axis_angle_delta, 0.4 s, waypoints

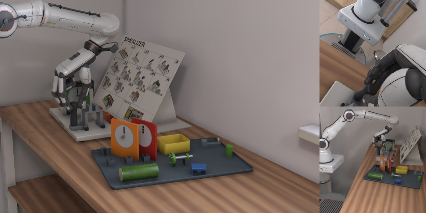R 555 188 936, 0 0 -100, -100 -1 0, 18, tips 21 46 176, 34 85 178, 8 85 177, -15 61 80, -31 59 72. Base. Camera 74 -1493 1450, 42 86 -29, 90 -43 2

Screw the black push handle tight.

position: 0.0 0.0 -0.3; rotation: 0.01 0.01 -1.00 13.0; gripper: 0.2; thumb: 0.4 2.7 -1.0; index: -0.3 -1.6 -0.6; middle: -0.1 -1.2 -0.5; ring: 0.0 0.0 0.0; little: 0.1 0.0 0.1
base: 0.0 0.0 0.0
